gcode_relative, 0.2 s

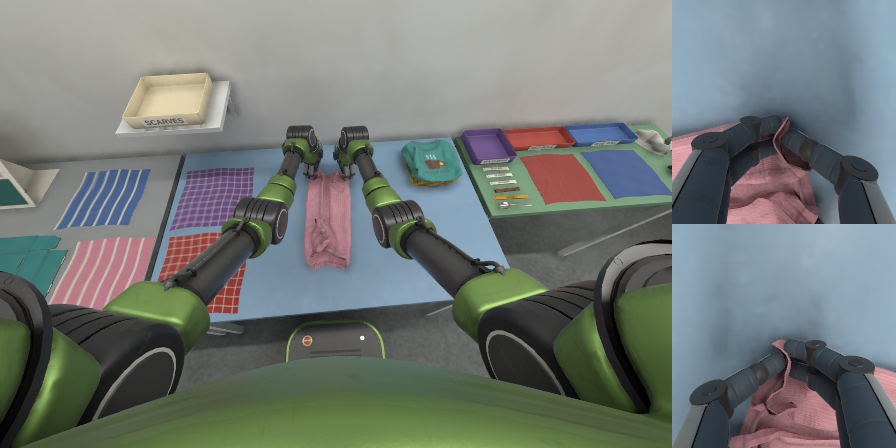R 738 -70 777, -10 -4 -99, -91 -39 10, 0, tips 0 -7 142, 12 8 144, -12 9 145. L 748 61 777, -9 4 -99, 90 -42 -10, 0, tips 0 7 142, 12 -10 145, -12 -10 144. Base. Camera 100 -3 1539, 47 -2 -88, -4 -100 0

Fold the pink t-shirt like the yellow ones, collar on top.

T1 G91 G1 X-2.3 Y0.4 Z0.3
T1 M100 (index) 0.0 -1.4 -0.4
T2 G91 G1 X-1.6 Y0.3 Z-0.7
